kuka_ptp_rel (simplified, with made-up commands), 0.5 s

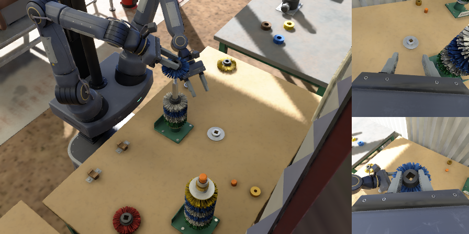R joints -116 30 -106 99 -135 -48 -46, 437 -2 1109, 63 53 -57, 64 -77 0, 37. L joints 28 10 38 132 50 -9 103, 468 139 860, 72 -31 -62, -39 -92 0, 55. Torso joints 346. Base. Camera 971 -731 1894, -37 52 -77, 81 59 0

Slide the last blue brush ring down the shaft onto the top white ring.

R: PTP_REL {A1 0.09, A2 -2.65, A3 3.70, A4 9.89, A5 3.94, A6 10.24, A7 -7.38}
R: GRIP(25.2)
L: PTP_REL {A1 0.04, A2 0.01, A3 0.03, A4 0.01, A5 -0.05, A6 -0.01, A7 0.03}
